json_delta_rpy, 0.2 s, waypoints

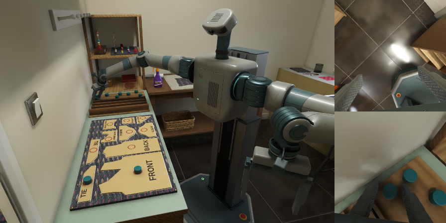R 478 -963 31, 23 -49 -84, -91 -43 0, 54. L 334 511 173, 0 0 -100, 57 -82 0, 128. Base. Camera 811 724 679, -47 -77 -44, -85 53 -1

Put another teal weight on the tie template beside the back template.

{"right": {"position": {"x": 0.4, "y": -1.2, "z": -1.8}, "rotation": {"roll": -0.1, "pitch": -0.1, "yaw": 0.0}}, "left": {"position": {"x": -0.5, "y": 0.3, "z": 0.0}, "rotation": {"roll": -0.1, "pitch": -0.1, "yaw": 0.0}}}
